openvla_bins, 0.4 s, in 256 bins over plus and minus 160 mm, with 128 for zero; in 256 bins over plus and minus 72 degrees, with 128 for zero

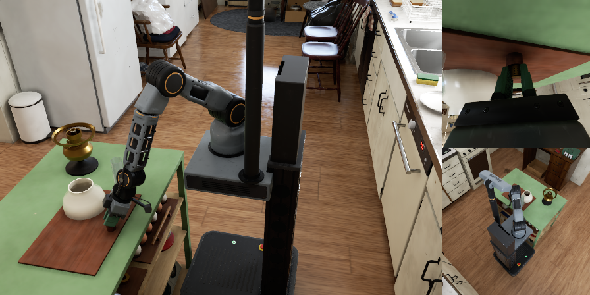R -379 248 1395, -46 80 37, 27 53 -80, 18. Base. Camera 1017, -2 -83 -55

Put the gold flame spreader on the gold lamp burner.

128 128 128 128 128 128 27 128 128 128
